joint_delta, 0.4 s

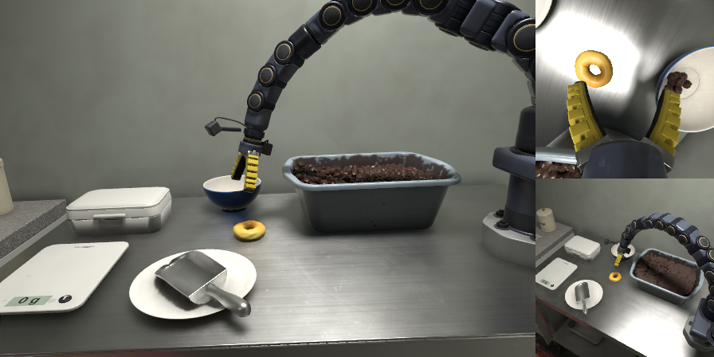R joints 27 21 -5 16 23 14 127, 539 -160 108, 28 10 -95, 34 -94 0, 71. Camera 481 594 330, 0 -96 -28, -100 1 -4

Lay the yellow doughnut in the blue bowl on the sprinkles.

R448504515521552478345514
